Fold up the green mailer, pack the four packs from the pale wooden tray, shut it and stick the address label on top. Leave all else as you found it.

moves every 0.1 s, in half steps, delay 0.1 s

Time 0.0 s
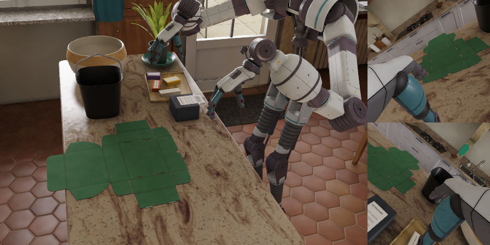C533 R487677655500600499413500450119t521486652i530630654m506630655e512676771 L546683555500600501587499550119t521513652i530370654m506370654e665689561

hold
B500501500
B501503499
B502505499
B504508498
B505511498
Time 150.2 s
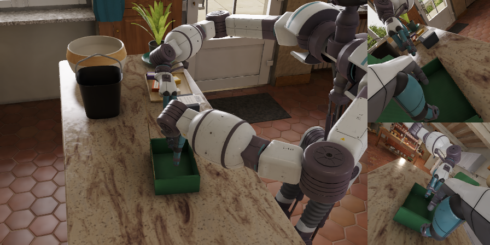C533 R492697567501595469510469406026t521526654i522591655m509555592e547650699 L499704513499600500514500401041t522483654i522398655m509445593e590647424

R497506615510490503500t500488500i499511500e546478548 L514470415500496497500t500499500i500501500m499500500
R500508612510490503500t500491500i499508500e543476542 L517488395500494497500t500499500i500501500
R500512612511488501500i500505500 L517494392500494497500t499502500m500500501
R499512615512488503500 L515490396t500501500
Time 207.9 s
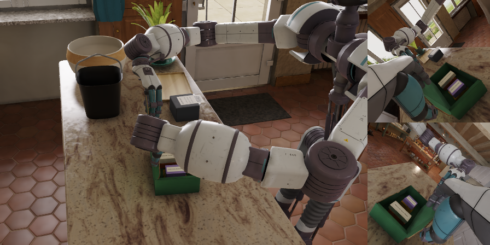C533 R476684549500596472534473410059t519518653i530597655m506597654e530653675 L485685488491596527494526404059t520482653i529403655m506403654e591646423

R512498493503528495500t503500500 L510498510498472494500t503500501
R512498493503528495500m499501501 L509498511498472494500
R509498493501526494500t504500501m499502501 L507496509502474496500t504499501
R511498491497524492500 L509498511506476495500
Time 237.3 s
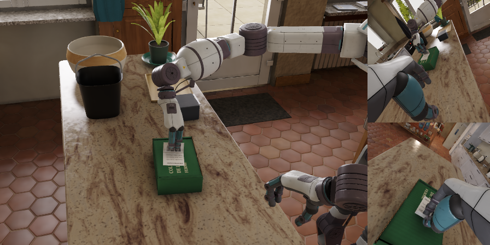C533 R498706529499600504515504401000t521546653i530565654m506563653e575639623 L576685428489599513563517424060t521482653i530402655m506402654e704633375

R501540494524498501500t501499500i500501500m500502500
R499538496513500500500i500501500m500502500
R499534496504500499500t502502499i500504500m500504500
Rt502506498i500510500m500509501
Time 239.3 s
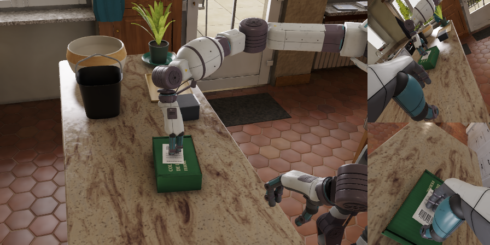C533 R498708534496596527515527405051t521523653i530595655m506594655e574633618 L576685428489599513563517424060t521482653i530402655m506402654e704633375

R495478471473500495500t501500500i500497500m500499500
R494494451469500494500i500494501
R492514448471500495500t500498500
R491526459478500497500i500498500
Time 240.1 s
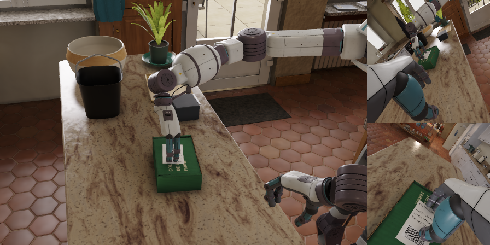C533 R496710522501600500515500401056t521520653i530596655m506596654e574643616 L576685428489599513563517424060t521482653i530402655m506402654e704633375

R504490505
R508476504m500502500
R525474506
R539492507
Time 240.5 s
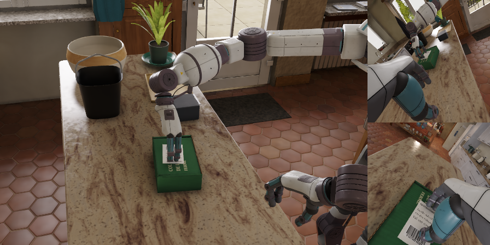C533 R497708523500600500515500401059t521518653i530597655m506598654e574642618 L576685428489599513563517424060t521482653i530402655m506402654e704633375

R533516507
R518528504
R506530501
R499522498
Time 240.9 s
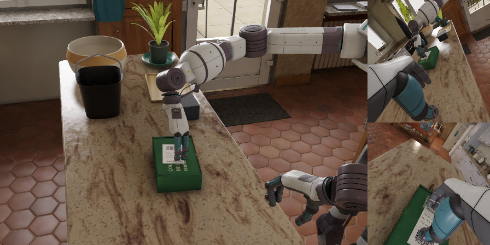C533 R503709524500600500515500401059t521518653i530597655m506598654e576642624 L576685429489599513563517424060t521482653i530402655m506402654e704633375

hold
Rt499501500m500500501
hold
R498510501
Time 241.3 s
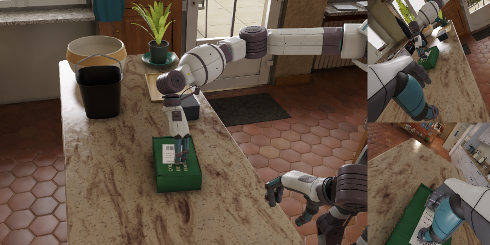C533 R503711523500600500515500401060t522517653i530597655m506597654e576643624 L576685428489599513563517424060t521482653i530402655m506402654e704633375

R498502501t499500500i500502500m500503501
R498480504m500504501
R497452510t499499500m500504501
R495418519t500499500m500502500
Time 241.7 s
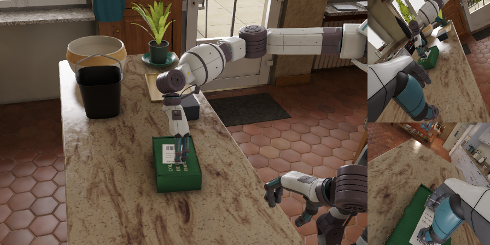C533 R503708524500600500515500401062t521517653i530599655m506600655e576642625 L576685428489599513563517424060t521482653i530402655m506402654e704633375

R496402531m500499500
R495398539
R493406539
R494424531
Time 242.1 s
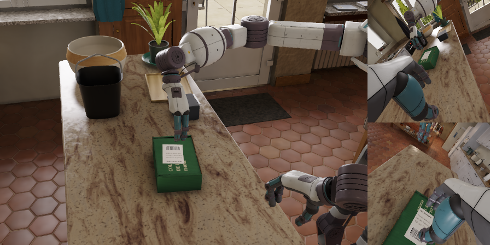C533 R502688531500600500516500401063t521516653i530599655m506600655e577634630 L576685428489599513563517424060t521482653i530402655m506402654e704633375

R495446522e503468510
R497472510
hold
hold
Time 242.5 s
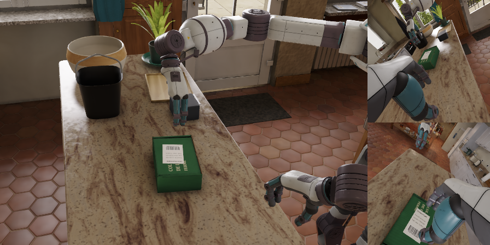C533 R501678535500600500515500401063t521516653i530599655m506600655e577627632 L576685428489599513563517424060t521482653i530402655m506402654e704633375

hold
hold
hold
hold
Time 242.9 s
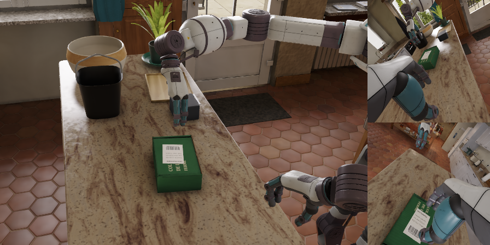C533 R501678534500600500515500401062t521516653i530599655m506600655e577627632 L576685428489599513563517424060t521482653i530402655m506402654e704633375

hold
hold
hold
hold
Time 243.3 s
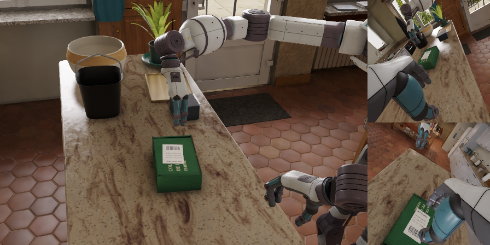C533 R501679534500600500515500401062t521516653i530599655m506600655e577627632 L576685428489599513563517424060t521482653i530402655m506402654e704633375

hold
hold
hold
hold
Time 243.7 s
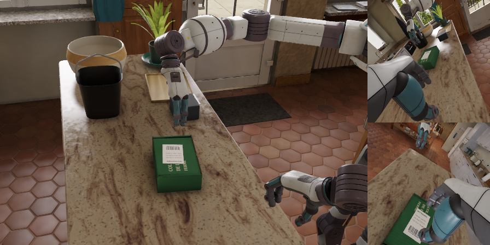C533 R501679534500600500515500401062t521516653i530599655m506600655e577627632 L576685428489599513563517424060t521482653i530402655m506402654e704633375

done
